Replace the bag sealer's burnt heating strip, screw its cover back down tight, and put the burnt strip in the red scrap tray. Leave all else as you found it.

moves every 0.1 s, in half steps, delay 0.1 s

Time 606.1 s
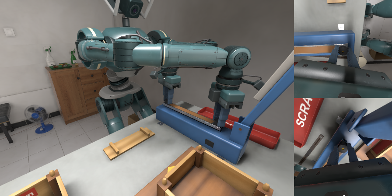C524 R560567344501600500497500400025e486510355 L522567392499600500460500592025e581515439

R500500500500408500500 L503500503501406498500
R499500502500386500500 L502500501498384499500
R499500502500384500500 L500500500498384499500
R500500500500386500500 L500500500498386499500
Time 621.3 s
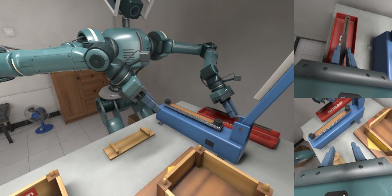C524 R506549345567573514520500402049e396515344 L593578373541576449422500438017e596519470

hold
hold
L503522497
L504540493500498497500
L502542494
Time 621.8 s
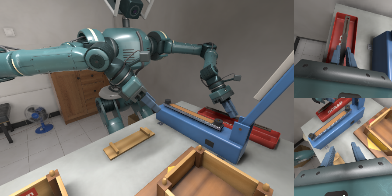C524 R506549345567573514520500402049e396515344 L593579373541575449422500438017e596520470

L500530497e497510492
L499526502
L500524500
L500516500
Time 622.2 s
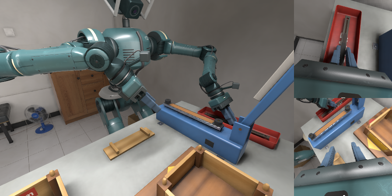C524 R506549345567573514520500402049e396515344 L593587373542575449422501437017e595523468

L500506500
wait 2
L500504500
L500506500500500500515
hold
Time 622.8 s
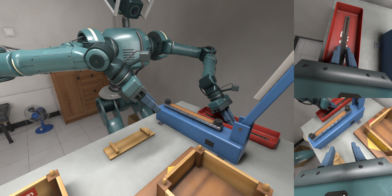C524 R506549345567573514520500402049e396515344 L593588373542575449422500437017e595524468

hold
hold
L499502502
L499478502
